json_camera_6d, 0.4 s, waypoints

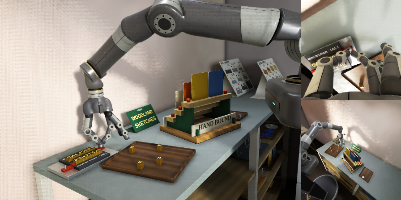R -199 156 1033, 7 97 22, 90 -16 41, 0, tips 0 -14 176, 30 95 176, 0 9 178, -30 98 175. Base. Camera 1297, -5 -98 -21
{"arm": {"position": [-0.199, 0.156, 1.033], "rotation": [-0.433, -0.171, 0.885, 0.899, -0.156, 0.410], "gripper": 0.000, "thumb": [0.000, -0.014, 0.176], "index": [0.030, 0.095, 0.176], "middle": [0.000, 0.009, 0.178], "ring": [-0.030, 0.098, 0.175]}, "base": [0.000, 0.000, 0.000]}

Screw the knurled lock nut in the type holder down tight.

{"arm": {"position": [-0.201, 0.159, 1.031], "rotation": [0.217, -0.218, 0.952, 0.974, -0.023, -0.227], "gripper": 0.000, "thumb": [0.000, -0.014, 0.175], "index": [0.030, 0.114, 0.165], "middle": [0.000, 0.010, 0.176], "ring": [-0.030, 0.114, 0.165]}, "base": [0.000, 0.000, 0.001]}
